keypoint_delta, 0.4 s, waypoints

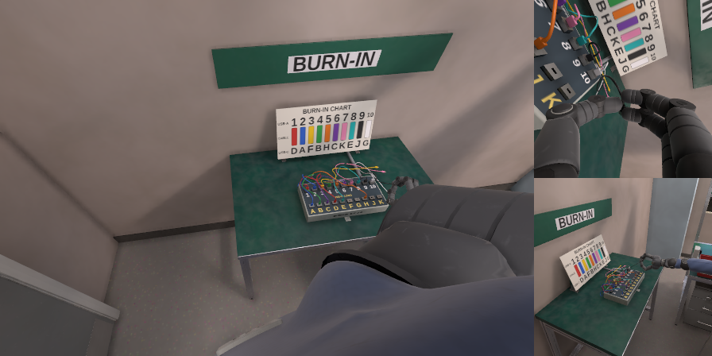R 549 820 649, -5 22 97, 40 -89 22, 0, tips 0 -13 159, 15 6 159, -15 9 159. Base. Head -35 50. Camera 954, 0 77 64, 100 0 0

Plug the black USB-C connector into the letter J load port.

R541501518367494444373507459t500507495i500497498m500494497 B500500500 E501500
